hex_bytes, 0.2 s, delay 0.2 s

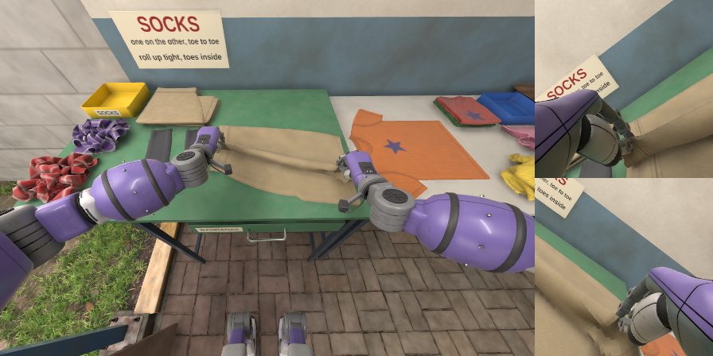R 233 442 347, 0 85 53, -1 -53 85, 0, tips 15 51 120, 23 59 126, 3 56 125, -12 51 122. L -166 444 452, 0 85 53, 0 53 -85, 0, tips 19 -49 121, 24 -61 127, 4 -53 124, -12 -51 122. Base. Head 0 55. Camera 1310, 0 82 57, 100 0 0

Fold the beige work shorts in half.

8027F9802800800800FFF800800800800800800800800800800800800800800800800800800FFF800800800800800800800800800800800800800800800800800
